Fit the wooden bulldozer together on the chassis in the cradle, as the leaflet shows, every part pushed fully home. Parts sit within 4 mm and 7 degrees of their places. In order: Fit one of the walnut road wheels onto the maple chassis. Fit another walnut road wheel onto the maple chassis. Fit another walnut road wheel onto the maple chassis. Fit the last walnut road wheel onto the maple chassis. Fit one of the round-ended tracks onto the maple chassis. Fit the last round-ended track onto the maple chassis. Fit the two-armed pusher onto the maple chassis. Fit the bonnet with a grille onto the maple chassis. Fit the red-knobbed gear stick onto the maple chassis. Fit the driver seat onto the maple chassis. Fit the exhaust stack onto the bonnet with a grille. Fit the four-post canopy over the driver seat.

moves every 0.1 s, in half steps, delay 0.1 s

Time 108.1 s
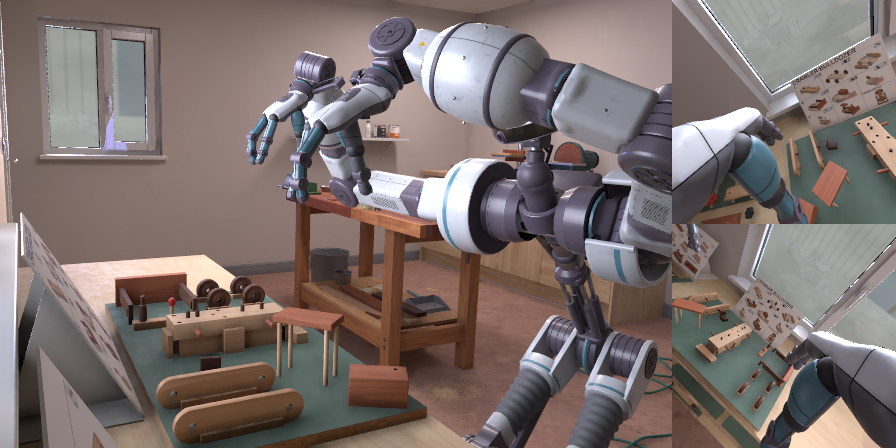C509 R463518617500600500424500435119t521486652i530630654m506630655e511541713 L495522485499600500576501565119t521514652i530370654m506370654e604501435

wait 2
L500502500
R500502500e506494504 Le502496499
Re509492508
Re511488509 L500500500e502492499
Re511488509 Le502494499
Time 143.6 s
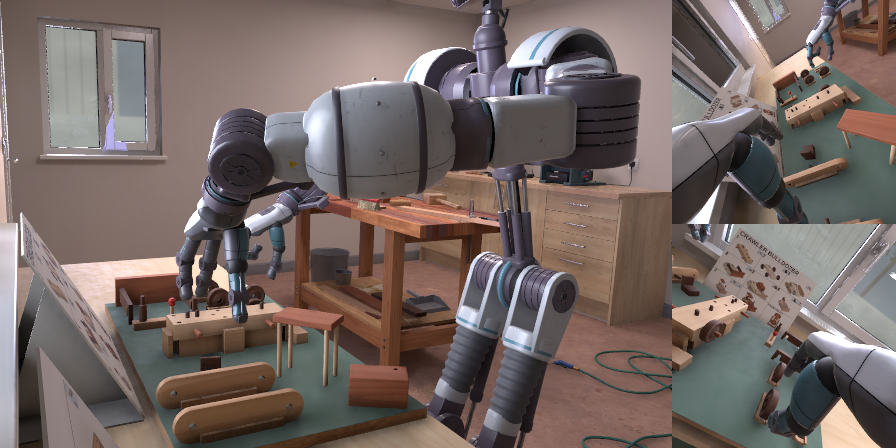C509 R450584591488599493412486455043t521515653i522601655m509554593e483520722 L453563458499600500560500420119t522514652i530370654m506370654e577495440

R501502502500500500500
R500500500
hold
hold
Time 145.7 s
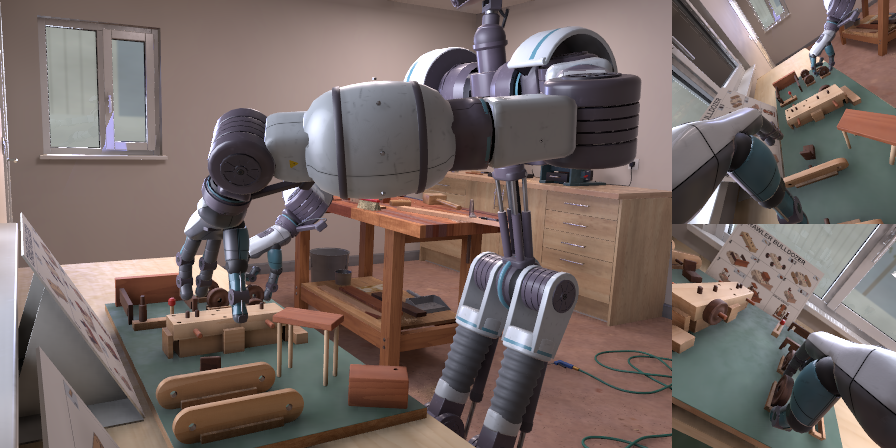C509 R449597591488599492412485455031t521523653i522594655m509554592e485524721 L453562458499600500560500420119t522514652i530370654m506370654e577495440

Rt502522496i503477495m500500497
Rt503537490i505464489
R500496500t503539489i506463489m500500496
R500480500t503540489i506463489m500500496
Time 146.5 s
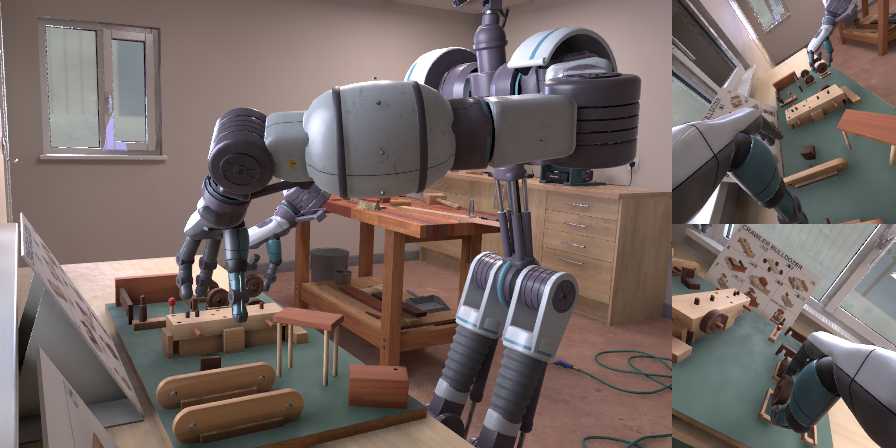C509 R448590590488599492412486455028t521524653i522591654m509554585e483522721 L453562459499600500560500420119t522514652i530370654m506370654e577495440

R456466411503500495500t502519496i502481496m500500496e446520415
R451480404504500494500t501517497i502483497
R451490403504500492500t501515498i502485498m500501497
R451492403502500493500t501517497i502483497
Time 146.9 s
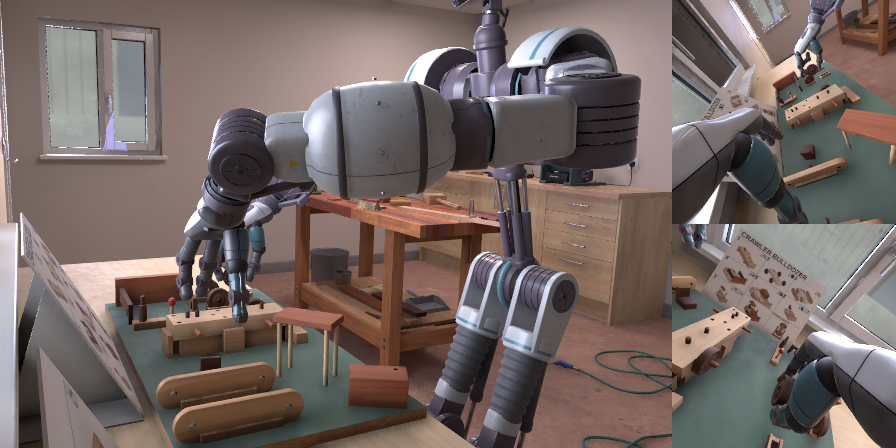C509 R439582570493600495411491454029t521523653i522591654m509554580e470528698 L453563458499600500560500420119t522514652i530370654m506370654e577495440

R453498404503500495500t502522496i503480496m500501499e463518396
R453506404503500495500t502521496e467514395
R453514404503500495500e474514397
R456528411503500497500e482518403
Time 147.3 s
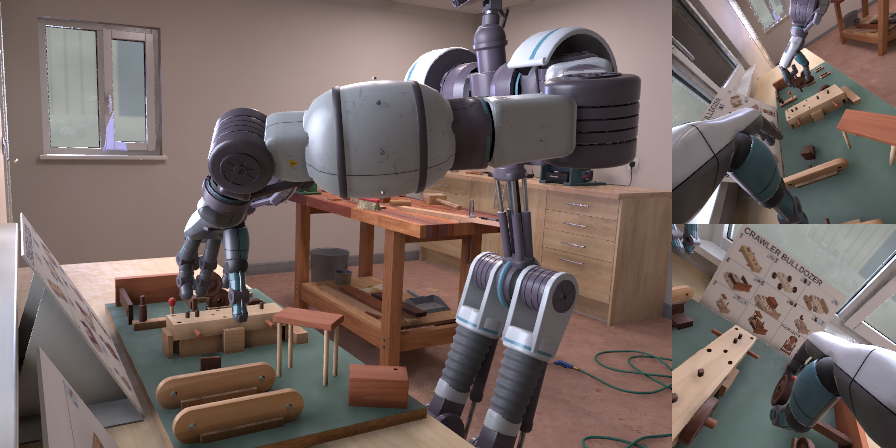C509 R429582551498600497411497454030t521523653i522591655m509555579e464531681 L453562459499600500560500420119t522514652i530370654m506370654e577495440

R461540422501500497500e491518415
R475544449
R488538477
R497524497
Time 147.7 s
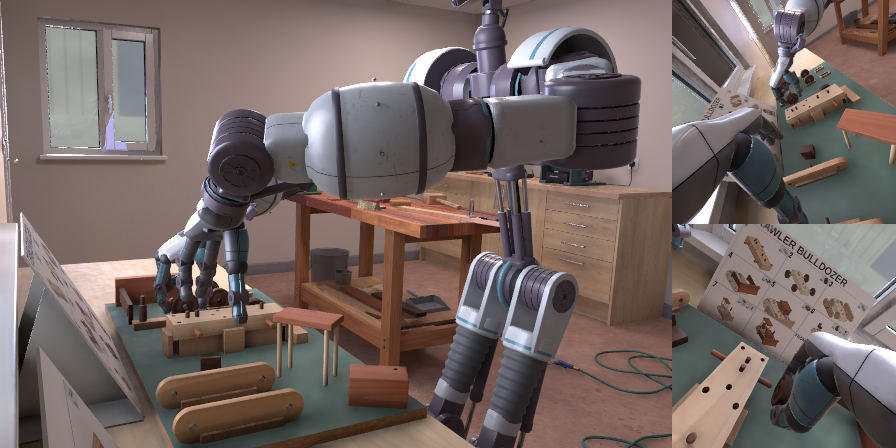C509 R421589535501600499411501454030t522523653i522591655m509555579e461534663 L453563458499600500560500420119t521514652i530370654m506370654e577495440

hold
hold
R500502500
hold
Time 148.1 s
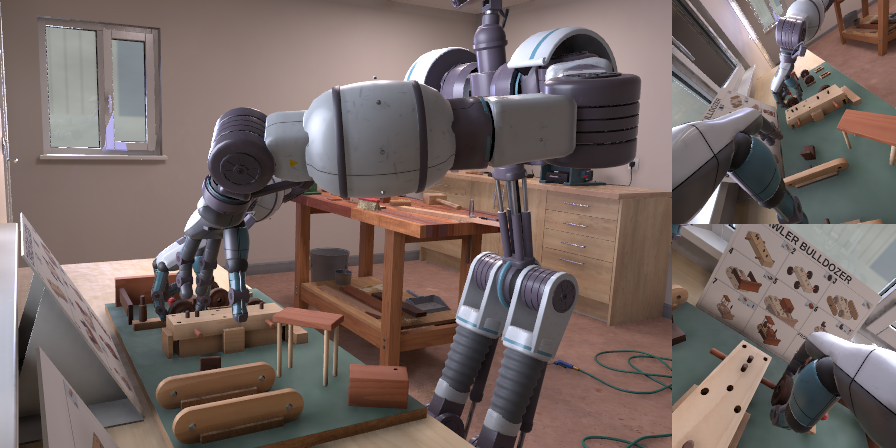C509 R421592534500600498411499454030t522523653i522591655m509555579e462535662 L453562459499600500560500420119t521514652i530370654m506370654e577495440

hold
hold
hold
hold
hold
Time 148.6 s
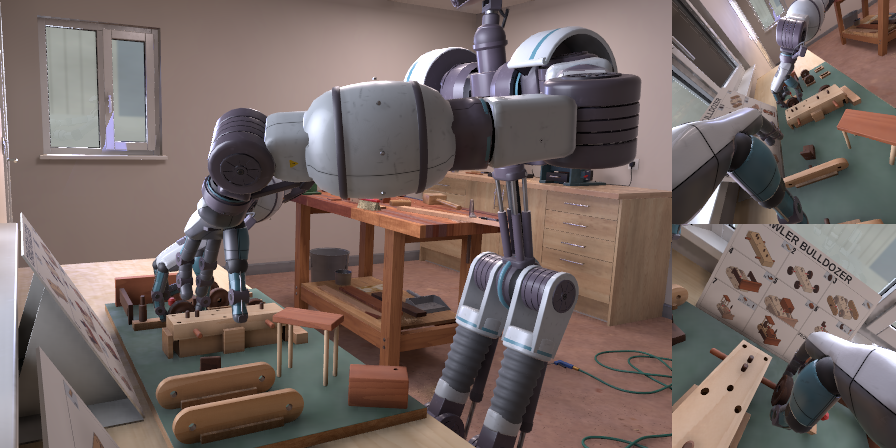C509 R421592534500600498411499454030t522523653i522591655m509555579e462536662 L453562458499600500560500420119t522514652i530370654m506370654e577495440

hold
R502502499499502498500
R503502497497502499500
R503500495497502499500
R503500495
R504500492
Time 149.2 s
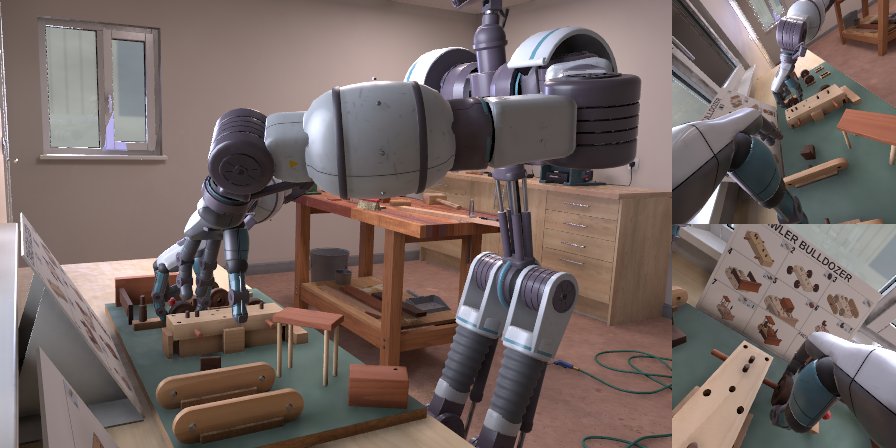C509 R421592534501600497411500455030t522523653i522591655m509555579e463536662 L453562458499600500560500420119t521514652i530370654m506370654e577495440

R506500492
R506500492
R505500490
R507500489
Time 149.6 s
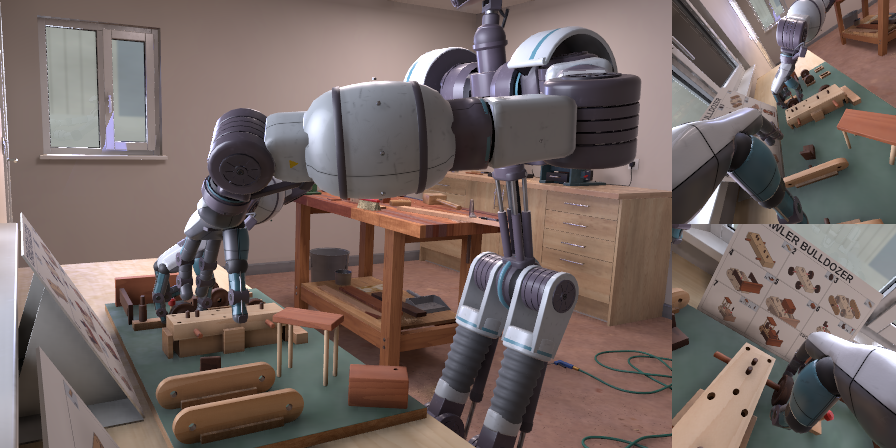C509 R422592532501600497410500456030t521523653i522591655m509555579e463537661 L453562458499600500560500420119t521514652i530370654m506370654e577495440

R505500490
R505500490
R505498490
R505498490
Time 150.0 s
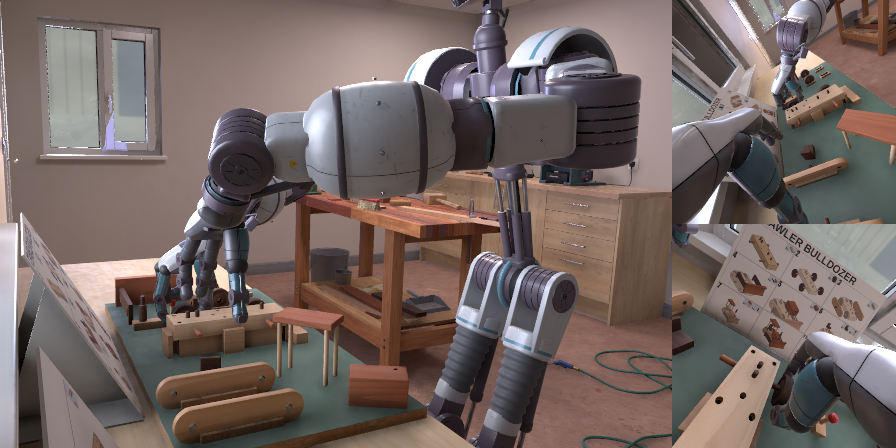C509 R423592530501600497410500456030t521523653i522591655m509555579e463537659 L453562458499600500560500420119t522514652i530370654m506370654e577495440

R505500490
R507500489
R505500490
R506500492
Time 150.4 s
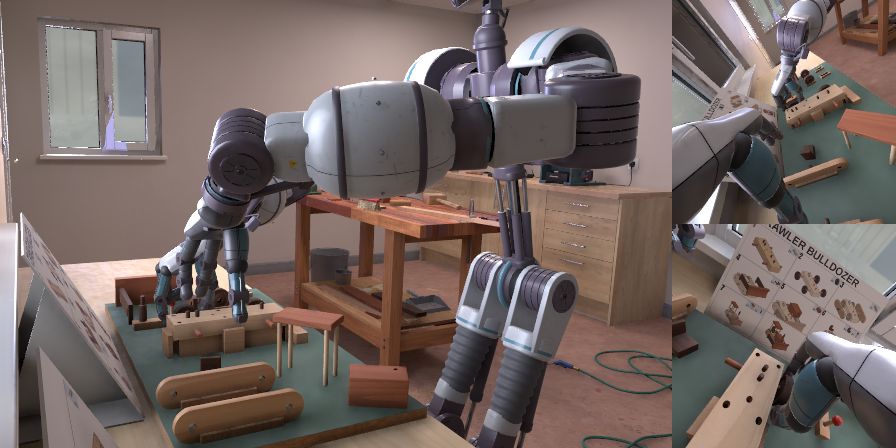C509 R425592527501600497410500455030t521523653i522591655m509555579e463538656 L453562458499600500560500420119t521514652i530370654m506370654e577495440

R503500495
hold
hold
Rt502516497i502485497
